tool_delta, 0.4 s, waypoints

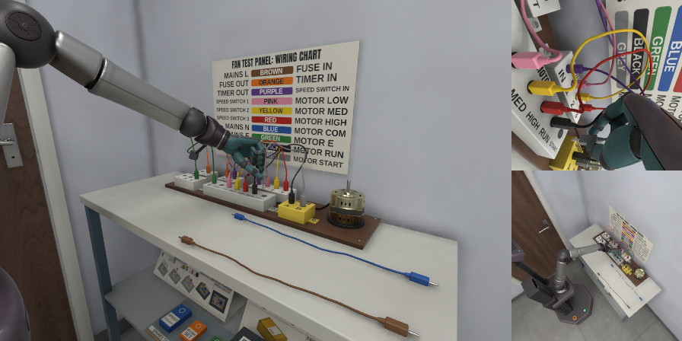R 16 194 697, 60 68 -42, 61 -5 79, 0, tips 14 36 124, 18 56 126, 6 45 63, -10 43 56, -22 42 51. Base. Camera 302, 0 25 97, 100 0 0

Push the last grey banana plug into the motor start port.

R510500511500499500499t502512496i500487496m500500501r500500500l501500501 B500500500
